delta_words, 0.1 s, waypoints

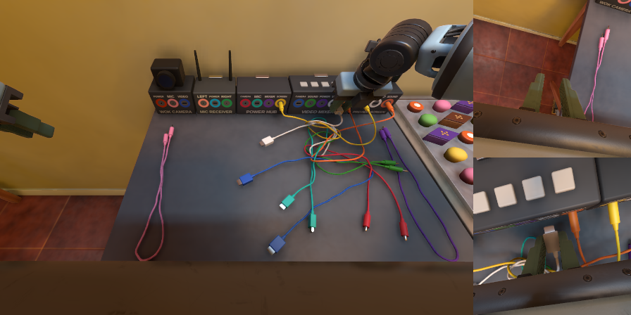R 293 367 429, 0 94 34, 100 0 0, 21. L -348 243 226, 0 94 35, 100 0 1, 25. Base. Head 0 55. Camera 429, 0 82 57, 100 0 0

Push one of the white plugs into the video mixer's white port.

R left 1 down 6 away 4 ccw 1 close 21 L down 1 near 1 B501500501 E500500
